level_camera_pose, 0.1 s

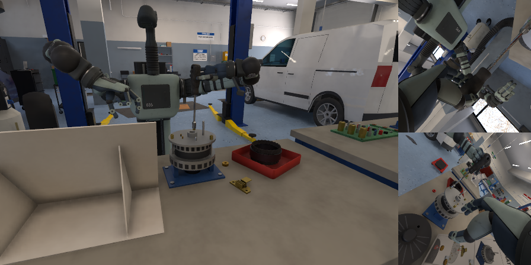R -223 143 601, 21 98 4, 96 -22 19, 53, tips 13 7 104, 20 72 105, 6 72 106, -8 34 55. L -13 48 725, -81 9 -59, 58 -9 -81, 26, tips 14 -16 105, 19 -54 105, 4 -54 104, -10 -53 102. Base. Camera 384, 0 33 95, 100 -1 0
R444536400521598504596478519053t500500500i500500500m500500500r500500500 L497512431419509441558491419026t500500500i500500500m500500500r500500500 B500500500

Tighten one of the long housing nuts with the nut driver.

Rr500500499 L497507431420508441558490419011t500465487i498520492m500507497r500503499
